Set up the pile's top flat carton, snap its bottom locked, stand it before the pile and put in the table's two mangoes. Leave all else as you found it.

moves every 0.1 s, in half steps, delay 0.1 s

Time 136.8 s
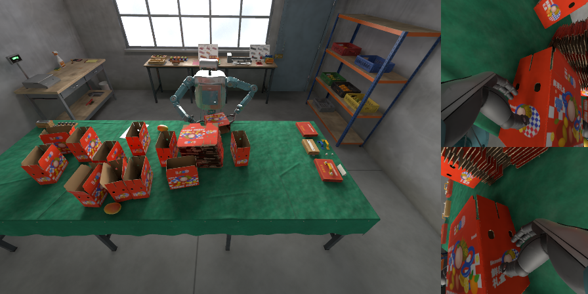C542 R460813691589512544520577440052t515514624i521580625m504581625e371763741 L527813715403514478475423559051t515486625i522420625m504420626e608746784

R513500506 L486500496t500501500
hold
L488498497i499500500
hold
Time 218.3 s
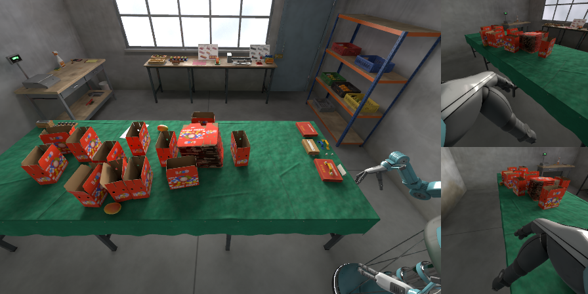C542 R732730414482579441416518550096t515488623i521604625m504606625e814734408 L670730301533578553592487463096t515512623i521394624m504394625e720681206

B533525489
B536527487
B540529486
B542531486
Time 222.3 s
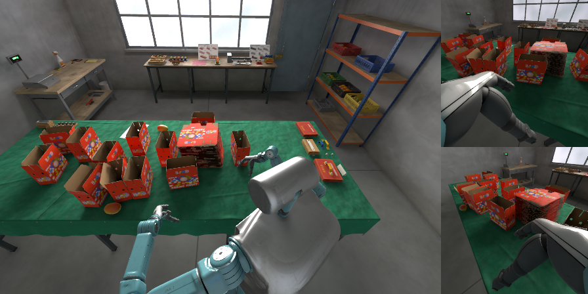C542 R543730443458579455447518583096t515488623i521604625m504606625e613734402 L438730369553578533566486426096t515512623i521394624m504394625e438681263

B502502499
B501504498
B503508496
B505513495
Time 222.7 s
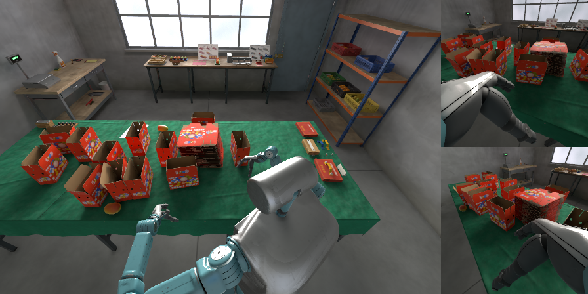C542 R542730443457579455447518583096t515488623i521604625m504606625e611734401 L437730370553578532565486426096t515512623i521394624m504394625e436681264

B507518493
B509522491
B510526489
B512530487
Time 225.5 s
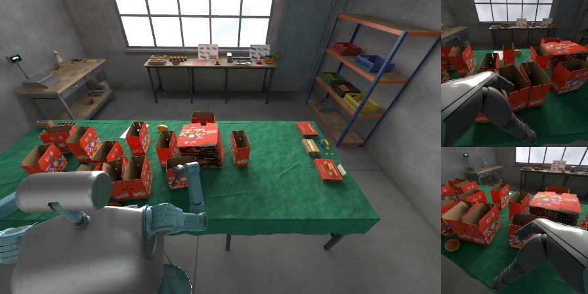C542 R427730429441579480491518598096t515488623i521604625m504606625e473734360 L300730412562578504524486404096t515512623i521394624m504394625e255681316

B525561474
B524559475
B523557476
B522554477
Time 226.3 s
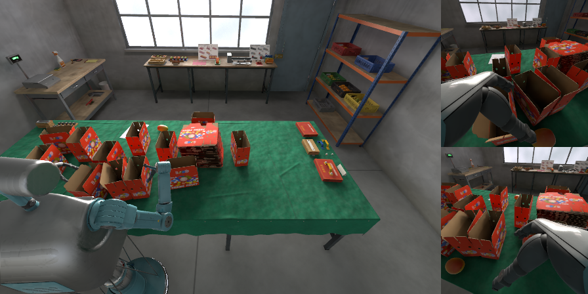C542 R392730435439579489506518598096t515488623i521604625m504606625e426734360 L263730437562578495509486401096t515512623i521394624m504394625e204681350

B515539484
B514535485
B512531487
B511527488
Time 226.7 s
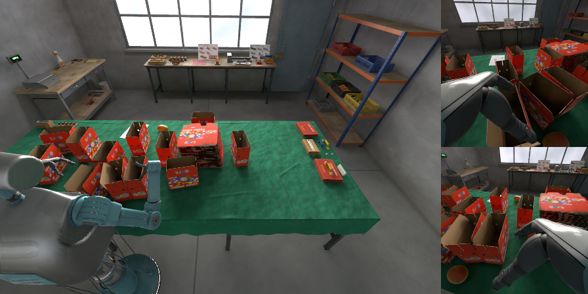C542 R380730439439579492511518598096t515488623i521604625m504606625e410734362 L252730447562578492505486401096t515512623i521394624m504394625e187681363

B509523490
B508520492
B506516494
B504511495
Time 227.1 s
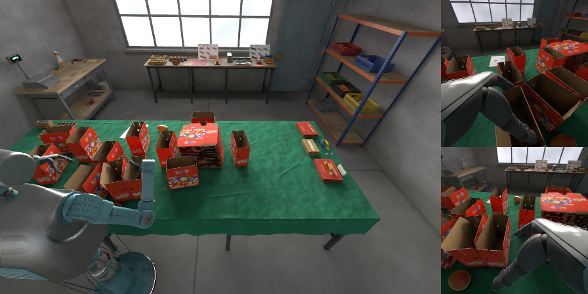C542 R373730441439579494513518597096t515488623i521604625m504606625e400734364 L245730453562578490502486401096t515512623i521394624m504394625e177681372

B502506497
hold
hold
hold
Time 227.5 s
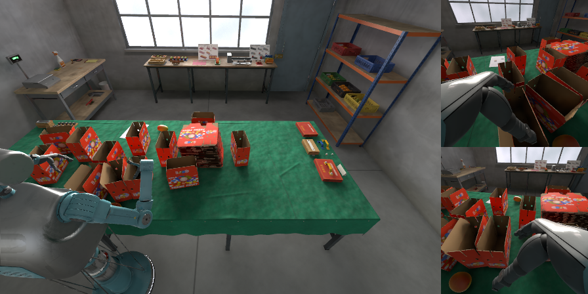C542 R372730441438579494514518597096t515488623i521604625m504606625e397734365 L244730454561578490501486401096t515512623i521394624m504394625e174681375

hold
hold
hold
hold
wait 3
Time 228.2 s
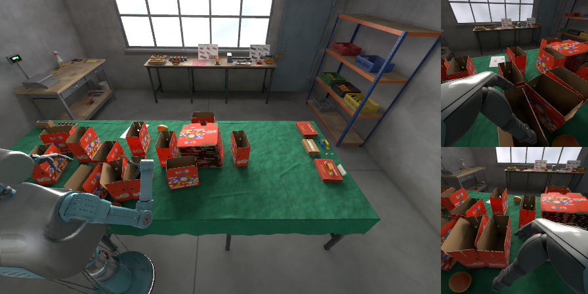C542 R372730441438579494514518597096t515488623i521604625m504606625e397734364 L244730454561578490501486401096t515512623i521394624m504394625e175681375

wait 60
R467526482506498499500
R433552463511498497500
R417562452513498499500
R417562452513498499500
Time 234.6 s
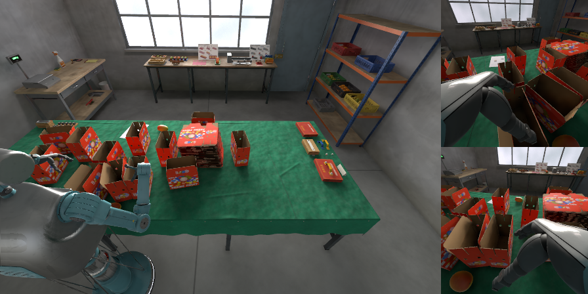C542 R365736438439579496513515598096t515488623i521604625m504606625e393738358 L244730455561578490501486401096t515512623i521394624m504394625e175681375

R418564453513496499500
R418564453513496499500e467508409
R418564453511498497500e478498411
R418564453512498496500e487492419
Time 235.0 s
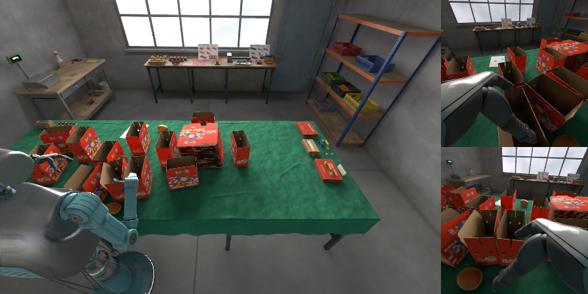C542 R348749428440580503511505599096t515488623i521604625m504606625e383742338 L244730454561578490501486401096t515512623i521394624m504394625e175681375

R421564457513496499500e482490427
R423568461513496499500e487488442
R429572470511498497500e485490455
R437576477511498497500e490494475
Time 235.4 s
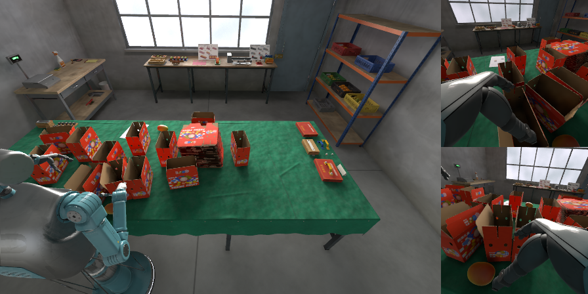C542 R331763419442581509509496599096t515488623i521604625m504606625e379740323 L244730454561578490501486401096t515512623i521394624m504394625e175681375

R444580488510498499500e489500491
R452584498509498501500e495504508
R461584509507498500500e489508521
R468586513508498498500e479510527
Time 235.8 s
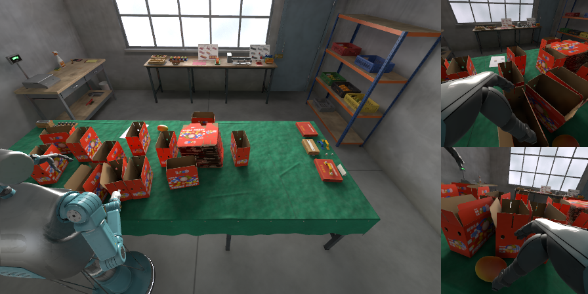C542 R319780417443581514508489599096t515488623i521604625m504606625e377740321 L244730454561578490501486401096t515512623i521394624m504394625e175681375

R469586516508498498500
R470580514507498500500
R482550510503500499500
R495518504
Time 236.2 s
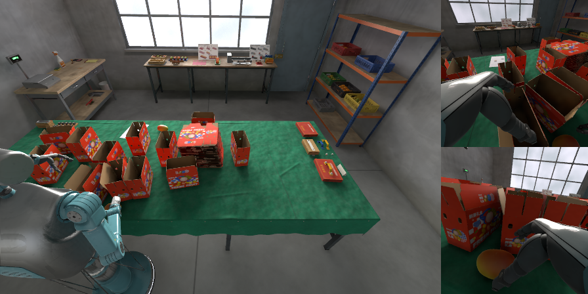C542 R312798420443580517506483598096t515488623i521604625m504606625e372742327 L244730454561578490501486401096t515512623i521394624m504394625e175681375

hold
hold
hold
hold
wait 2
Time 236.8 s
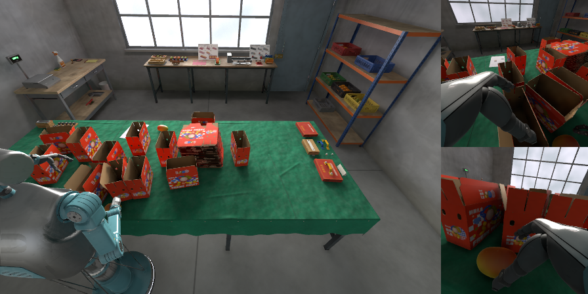C542 R311800420443581518506483598096t515488623i521604625m504606625e370743328 L244730454561578490501486401096t515512623i521394624m504394625e175681375

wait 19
R490528508500498500500
R482554514
R478560517500498500500
R477554514
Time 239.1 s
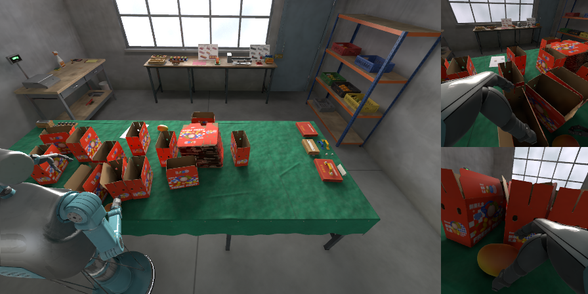C542 R309807422443581517505483598096t515488623i521604625m504606625e369743332 L244730454561578490501486401096t515512623i521394624m504394625e175681375

R478546510
R479540508
R479538508
R480534506
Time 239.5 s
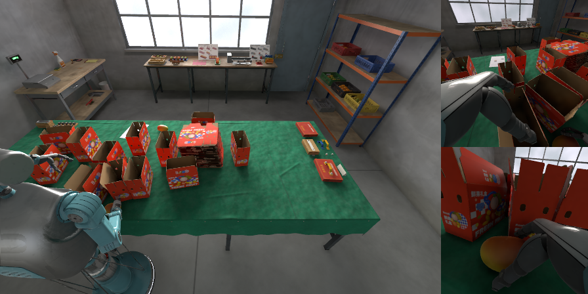C542 R304817424443580517505483598096t515488623i521604625m504606625e363744340 L244730454561578490501486401096t515512623i521394624m504394625e175681375

R486522503
hold
hold
R501500498i500502499
hold
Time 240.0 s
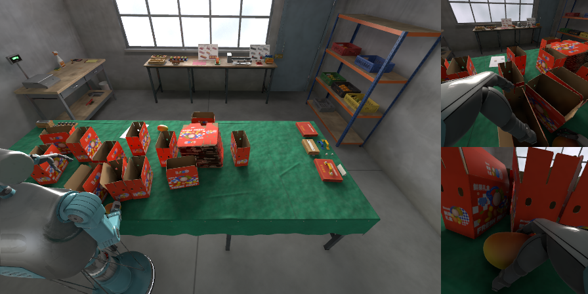C542 R302821425443581517505483598096t515488623i521604625m504606625e359744345 L244730454561578490501486401096t515512623i521394624m504394625e175681375

Ri500503499
hold
Rt500509502i500501500m500496500
Rm500495500
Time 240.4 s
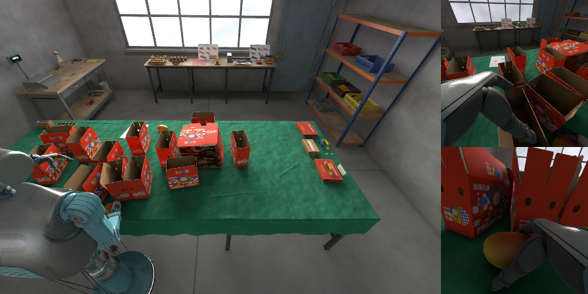C542 R302821425443581517505483598096t515488623i521606624m504606625e359744344 L244730454561578490501486401096t515512623i521394624m504394625e175681375

Rt500508501i500499500m500495500
Rt500504500m500495500
Rt500503500i500501500m500495500
Rt500503500m500495500
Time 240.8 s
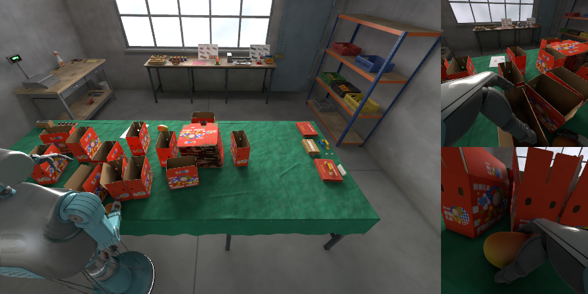C542 R302821425443581517505483598090t516498625i521605624m504600625e359744344 L244730454561578490501486401096t515512623i521394624m504394625e175681375

Rt500503500m500495500
Rt500504500m500501500
Rm500501500
Rt500504500
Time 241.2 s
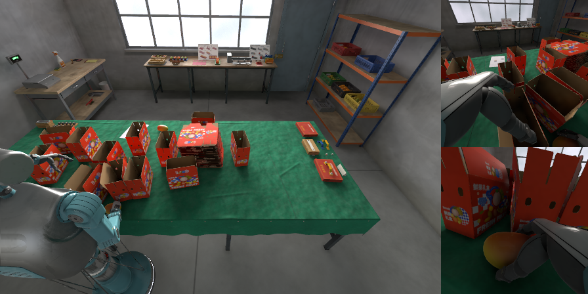C542 R302821425443581517505483598085t516501625i521606624m504596625e359744344 L244730454561578490501486401096t515512623i521394624m504394625e175681375

hold
Rt500504500
hold
Rt499500500i500496501
Rt500507500i500492502m500496500
Rt500514500i500488503m500494500
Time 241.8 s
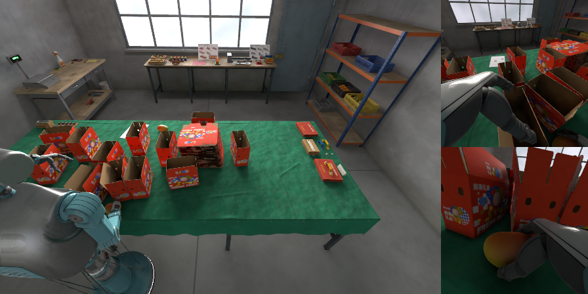C542 R302821425443581517505483598080t515505625i521603625m504598625e359744344 L244730454561578490501486401096t515512623i521394624m504394625e175681375

Rt501518499i500488503m500493500
hold
R501492498t501518499i499489502m501492500
R500472493
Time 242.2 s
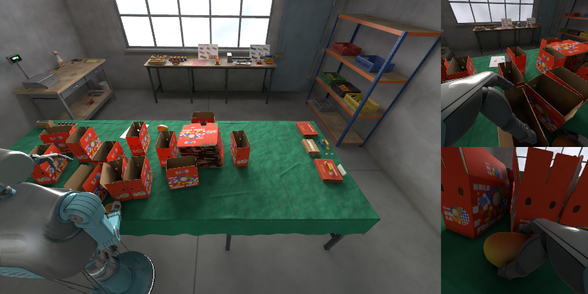C542 R302820425443581517505483598074t515508625i521598627m504596625e359744344 L244730454561578490501486401096t515512623i521394624m504394625e175681375

R502450489
R510430485500498500500t502518498i500493501
R517420485
R520412484497500501500
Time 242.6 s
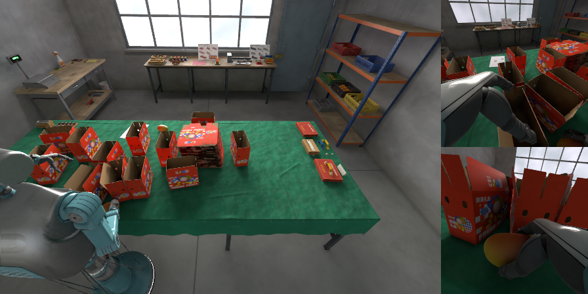C542 R303810422444581516504484599071t515509625i521596627m504595625e362744336 L244730454562578490501486401096t515512623i521394624m504394625e175681375

R524408484496500502500
R527404484496500502500
R527404486496500502500e539492472
R531402491496498502500e556494490
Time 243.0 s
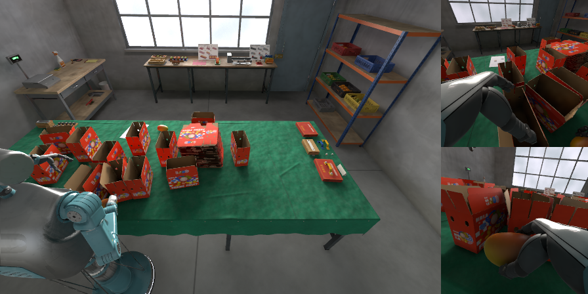C542 R308791418443581513504487599071t515509624i521596627m504595625e368742326 L244730454562578490501486401096t515512623i521394624m504394625e175681375

R535402496496498502500e561494505
R540402504493500503500e553496514
R542404512493500503500
R545404519493498503500
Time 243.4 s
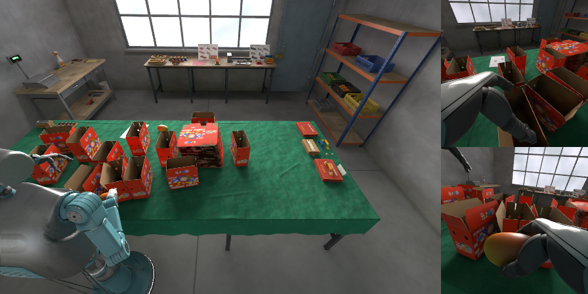C542 R316771418442581510504491600071t515510624i521596627m504595625e379741326 L244730454562578490501486401096t515512623i521394624m504394625e175681375

R548406521493498503500
R552408523491498504500
R555412525491500504500
R563418532492500502500
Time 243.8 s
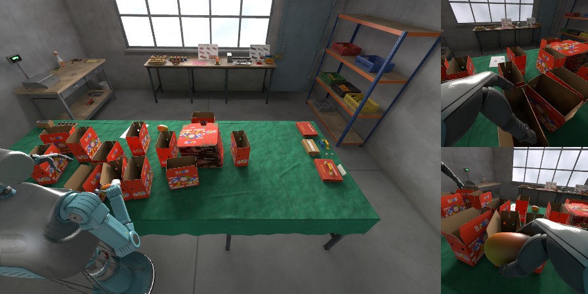C542 R327751422440580504503497600071t515510624i521596627m504595625e388741335 L244730454561578490501486401096t515512623i521394624m504394625e175681375

R569430536492498502500
R577442543492498502500
R583452548492500502500
R587460550493500503500
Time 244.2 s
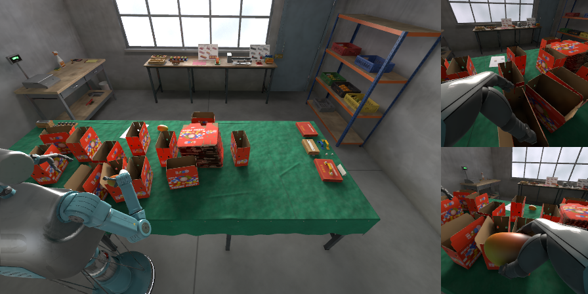C542 R342738430439579498502504600071t515510624i521597627m504595625e399737349 L244730454561578490501486401096t515512623i521394624m504394625e175681374

R589466551493500503500
R589468551493500503500
R574472544494500501500
R542482524
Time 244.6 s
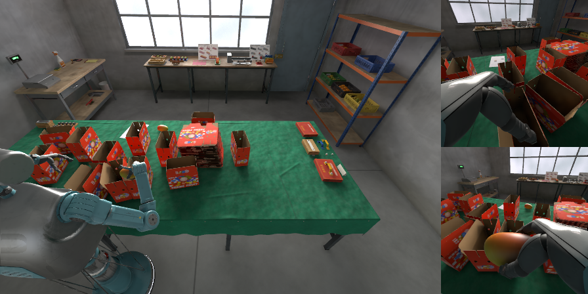C542 R360731440437578494502509600071t515510624i521597627m504595625e409729358 L244730454561578490501486401096t515512623i521394624m504394625e175681374

hold
R498498499500500500500
hold
hold
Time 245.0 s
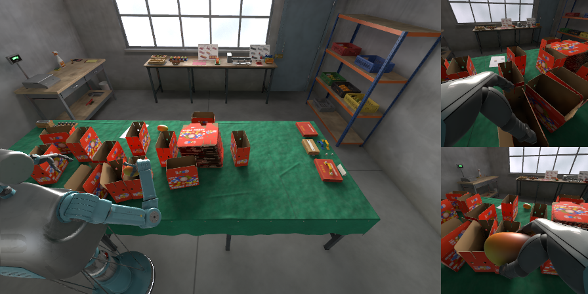C542 R363729442437578493502510599071t515510624i521597627m504595625e411727361 L244730454561578490501486401096t515512623i521394624m504394625e175681375

hold
hold
Rt503516499i499493501m500493500
hold
hold
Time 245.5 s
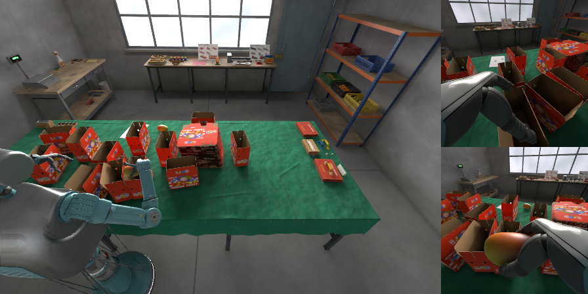C542 R363729442437578493502510599071t516510625i521597627m504595625e411727361 L244730454561578490501486401096t515512623i521394624m504394625e175681375

hold
hold
Rt500515499
hold
hold
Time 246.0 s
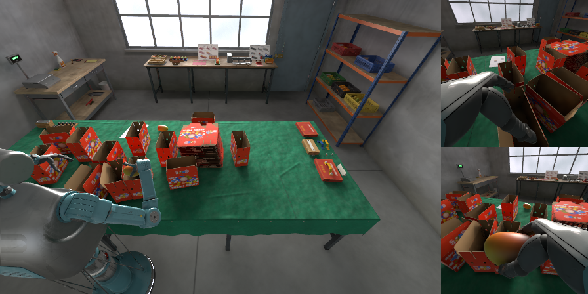C542 R363729442437578493502510599071t516510625i520597626m503595625e411727361 L244730454561578490501486401096t515512623i521394624m504394625e175681375

hold
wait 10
B499497500
B499494501
B498489503
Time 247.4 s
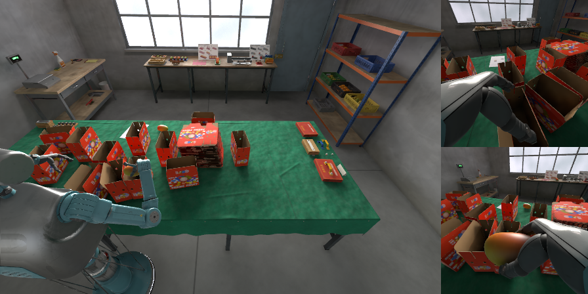C542 R363729442438578493502510599071t515510625i520597626m503595625e411727361 L244730454562578490501486401096t515512623i521394624m504394625e175681374

B497485504
B495480504
B494476504
B494472506
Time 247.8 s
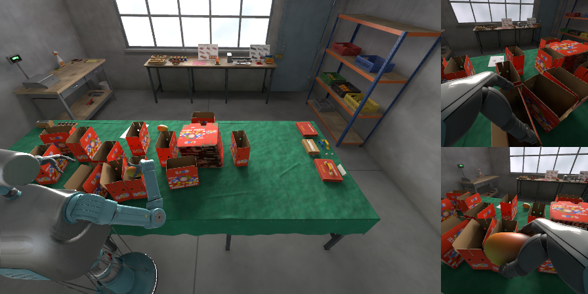C542 R369729441438578493501510599071t515510625i520597626m503595625e417727360 L251730452562578491502486401096t515512623i521394624m504394625e181681371

B494468507
B493464507
B491460508
B490456509
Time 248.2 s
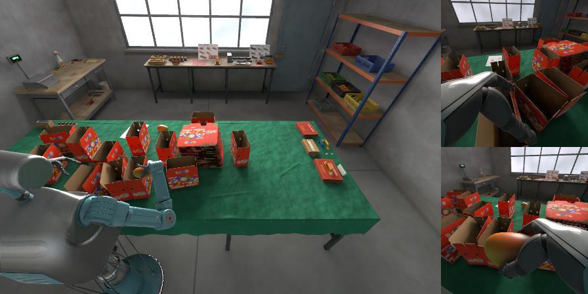C542 R382729438438578491499510599071t515510625i520597626m503595625e431727358 L263730447562578492504486401096t515512623i521394624m504394625e194681365

B490453510
B490450510
Rt500516498m501493500 B489447511
B488444512
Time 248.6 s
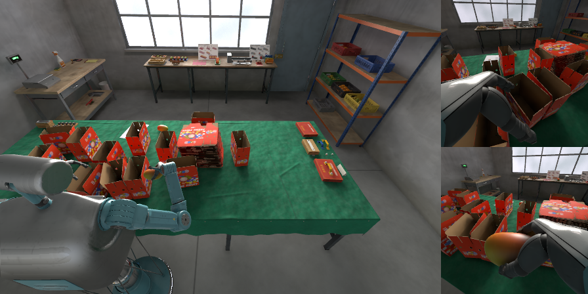C542 R400729435438578489495510599071t515510625i520597626m503595625e451727357 L281730439562578494507486401096t515512623i521394624m504394625e214681356

B488441512
B487439512
B487437513
B486435514
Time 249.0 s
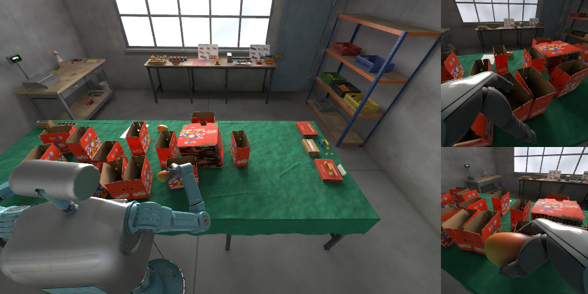C542 R423729431438578487492510599071t514510624i520597626m503595625e476727355 L304730431562578496511486402096t515512623i521394624m504394625e239681346

B486433514
B486431514
B486430515
B485429515
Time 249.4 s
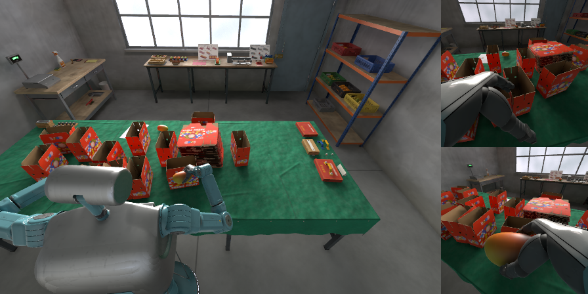C542 R449729428439578484487510599071t514510624i520597626m503595625e504727355 L329730423562578499516487402096t515512623i521394624m504394625e268681335

B485429515
B485428515
Rt502515499i500494501m501492500 B485428515
B485428514
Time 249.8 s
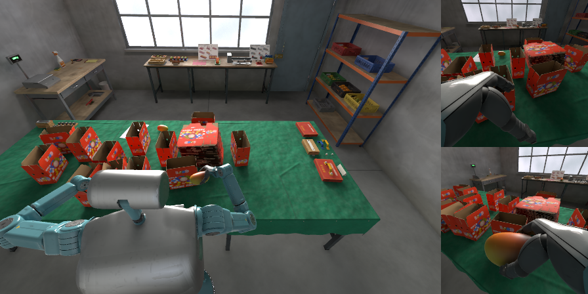C542 R476729426440578481483510598071t514510624i520597626m503595625e535727356 L357730416562578502520487403096t515512623i521394624m504394625e300681325

B486429514
B486430515
R500498500 B486431515
B486432514
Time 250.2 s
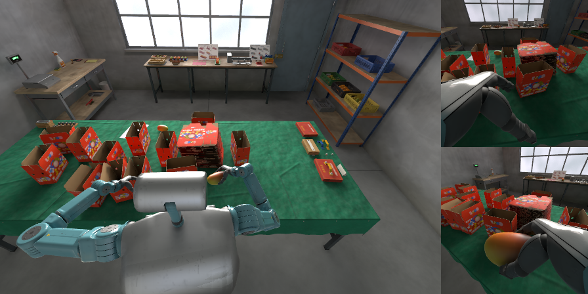C542 R503729426441578479478510597071t514510624i521597626m503595625e566727358 L385730410562578505525486404096t515512623i521394624m504394625e332681317

B486433513
B486435513
B487437513
B487439513
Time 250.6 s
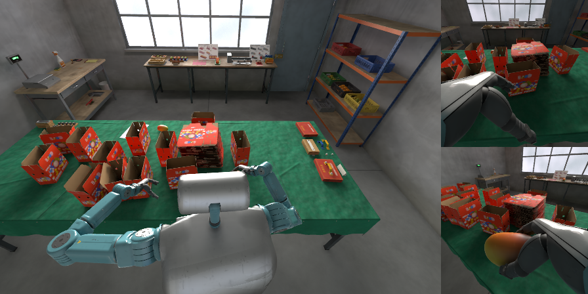C542 R529729427442578476474510596071t514510624i521597626m503595625e594727361 L412730406562578507529486405096t515512623i521394624m504394625e363681310

B488442512
B488445511
B489448511
B490451511
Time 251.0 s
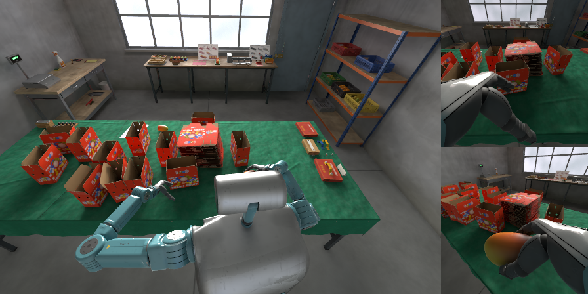C542 R551729428443578474471510595071t514510624i521597626m503595625e619727365 L434730403561578510532486406096t515512623i521394624m504394625e390681306

B490454510
B491457508
B492461508
B493465507
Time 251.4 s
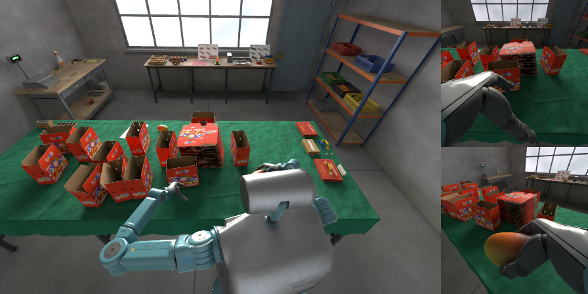C542 R568729430443578473468510594071t514510624i521597626m503595625e639727369 L452730401561578511535487407096t515512623i521394624m504394625e412681303

B493469506
Rt503516499 B494474506
B495478505
B496482504
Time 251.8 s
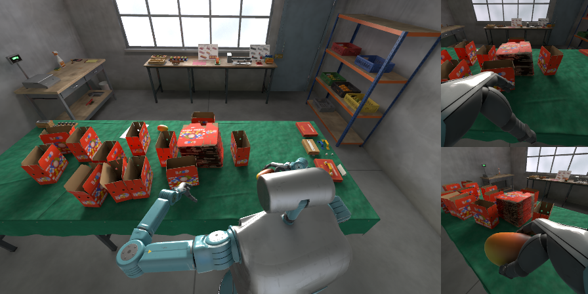C542 R579729431444578471466510594071t515510625i521597626m503595625e652727372 L464730400561578513537486408096t515512623i521394624m504394625e426681301

B497486503
B498490502
B499494501
hold
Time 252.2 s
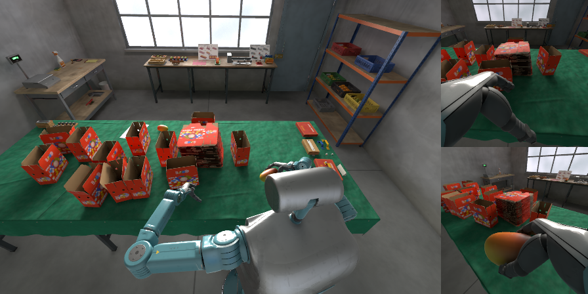C542 R584729432444578471465510593071t516510625i521597626m503595625e658727374 L469730400561578513537486408096t515512623i521394624m504394625e433681300

B498497500
B496493501
Rt500515499 B493488502
B491483503
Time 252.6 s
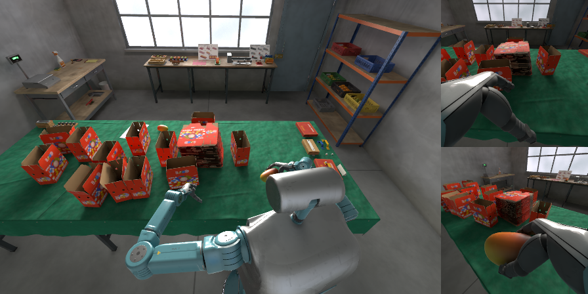C542 R586729432444578471465510593071t516510625i521597626m503595625e660727374 L471730400561578513537486408096t515512623i521394624m504394625e435681300

B489479503
B487475504
B484472505
B482468506
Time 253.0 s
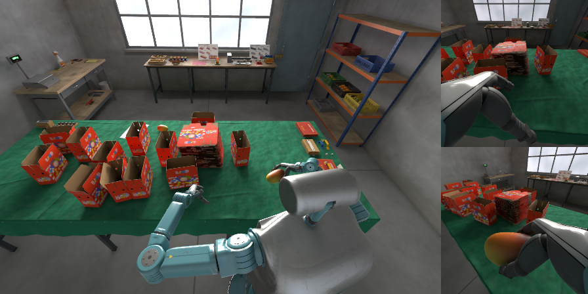C542 R596729430445578470464510593071t515510625i521597626m503595625e669727373 L481730397561578514538486409096t515512623i521394624m504394625e445681297

B481464506
B479461506
B477458507
B476454508
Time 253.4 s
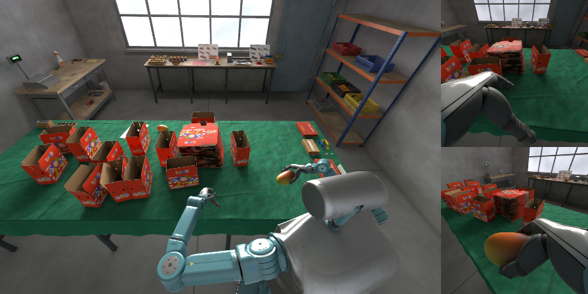C542 R612730427445578469462510592071t515510625i521597626m503595625e686727371 L498730392560578515540486409096t515512623i521394624m504394625e463681291

B474451508
B472449508
B471447509
B470444509
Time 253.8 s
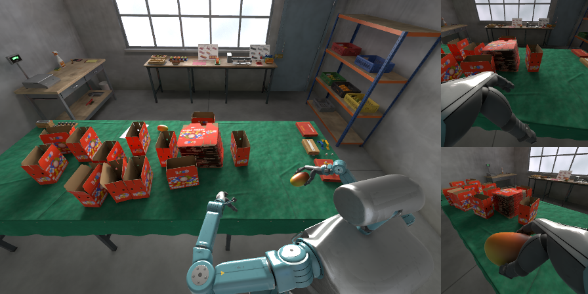C542 R634729424446578468460510591071t515510625i521597626m503595625e709727370 L521730385560578517543486411096t515512623i521394624m504394625e488681284

B469442509
B468440510
B468439510
B467438510
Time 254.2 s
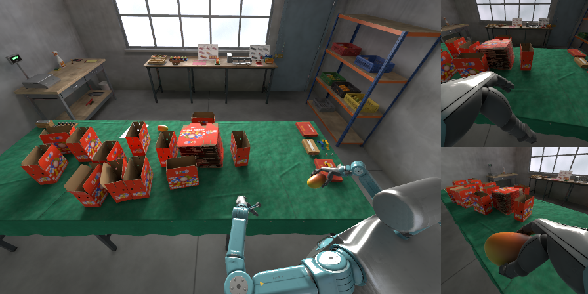C542 R660729421447578466457510590071t515510625i521597626m503595625e736727369 L548730379560578518545486412096t515512623i521394624m504394625e518681277

B466436511
B465436511
B465436510
B466435510
